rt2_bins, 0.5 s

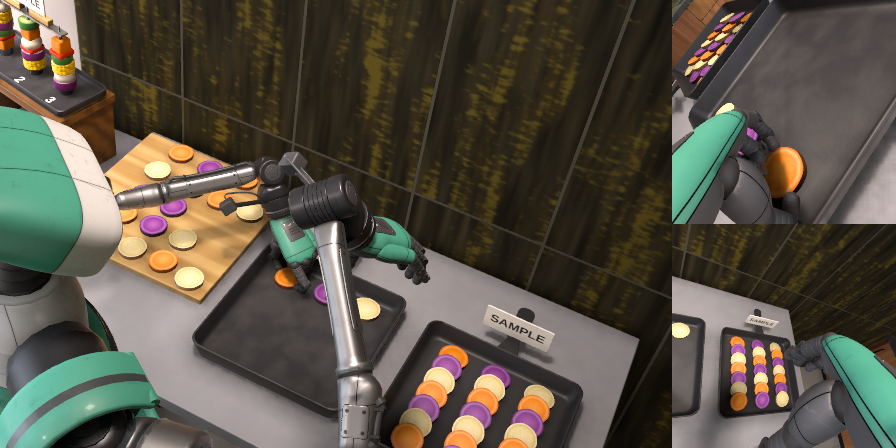R 436 -155 396, 0 0 -100, 100 0 0, 96, tips 15 -12 123, 21 106 124, 4 106 125, -13 107 122, -28 104 102. L 537 194 3, 0 0 -100, -11 99 0, 30, tips 16 -16 108, 16 -77 109, 6 -45 62, -10 -43 56, -22 -42 51. Base. Camera -120 -788 1278, 44 58 -68, 85 -52 10

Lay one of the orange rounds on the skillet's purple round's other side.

0 128 128 128 128 128 128 0 128 128 128 128 128 128 128 128 128 128 128 128 128 128 128 128 128 134 128 128 128 159 127 133 134 127 122 135 128 128 130 128 128 129 128 128 128 128 128 128
